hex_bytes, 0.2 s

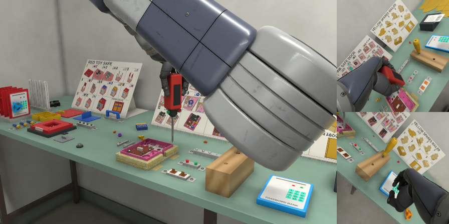R 214 294 634, 0 100 0, 42 0 91, 4, tips 18 33 106, 18 61 108, 6 44 74, -10 40 66, -21 39 59. L 17 180 884, 0 100 -6, -85 -3 -52, 36, tips 15 -21 124, 21 -72 126, 4 -72 126, -11 -71 120, -28 -68 110. Base. Camera 428, 0 27 96, 100 1 0

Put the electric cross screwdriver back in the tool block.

7B47EA835800800800F3F80080080080080080080080080080080080080080080092A7AE7D28007F89E2CA3800800800800800800800800800800800800800800800800800800
